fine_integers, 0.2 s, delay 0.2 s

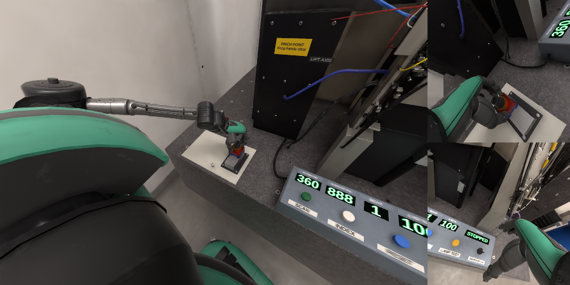R 455 -360 992, 0 0 -100, 100 0 0, 96, tips 15 -12 123, 21 106 124, 4 106 125, -13 107 122, -28 104 102. L 433 301 809, -1 0 -100, -97 22 1, 36, tips 15 -21 124, 23 -72 125, 6 -72 126, -10 -41 66, -22 -39 60. Base. Head 45 41. Camera 130 60 1258, 42 54 -73, 70 -71 -12
45504,-36008,99150,-22217,-22209,4,9600,1494,-1202,12307,2112,10563,12424,395,10632,12533,-1255,10667,12163,-2815,10435,10223,43277,30140,80851,19558,-24553,-107,3572,1482,-2142,12400,2343,-7239,12509,623,-7190,12555,-965,-4058,6584,-2153,-3899,5956,0,0,0,7847,7110

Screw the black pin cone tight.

45543,-36011,99132,-22217,-22209,2,9600,1492,-1200,12307,2113,10562,12425,393,10631,12533,-1256,10666,12164,-2816,10434,10224,43454,30040,80889,27233,-15754,-48,3407,1482,-2243,12400,2343,-7139,12509,623,-6890,12456,-965,-4057,6591,-2137,-3901,5966,3,-12,0,7843,7109
